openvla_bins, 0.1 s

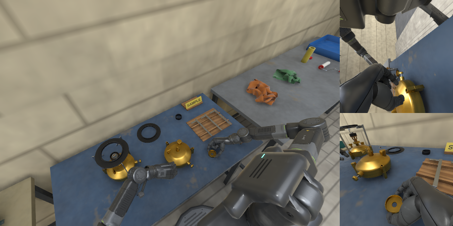R 269 251 1007, -43 88 21, -74 -47 48, 30, tips 16 15 124, 16 75 126, 6 44 67, -9 40 60, -21 40 55. L 7 300 866, 28 -2 96, -95 -14 28, 15, tips 15 -26 125, 15 -68 125, 7 -43 74, -10 -40 66, -22 -39 60. Base. Camera 939, -5 -67 -74

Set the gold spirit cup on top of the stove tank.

128 126 125 128 128 128 39 128 128 128 128 128 128 128 128 127 128 128 128 128 128 128 128 128 128 128 128 128 40 128 128 128 128 128 128 128 128 128 128 128 128 128 128 128 128 128 128
